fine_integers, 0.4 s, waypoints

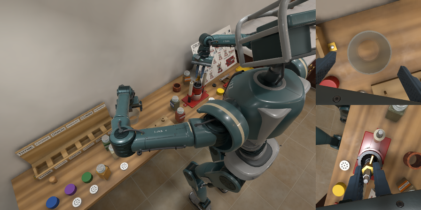R 408 -127 198, -13 22 -97, 86 51 0, 18. L 523 309 113, 22 -12 -97, -48 -88 -1, 110. Base. Camera -94 574 905, 52 -39 -76, -64 -77 -4
40763,-12689,19796,-14471,-25235,-1847,1756,52293,30933,11329,29648,-7642,3827,11000,0,0,0

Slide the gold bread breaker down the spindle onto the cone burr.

40800,-12744,17443,-14473,-25249,-1858,1158,52285,30938,11361,29647,-7639,3831,11000,-3,17,0
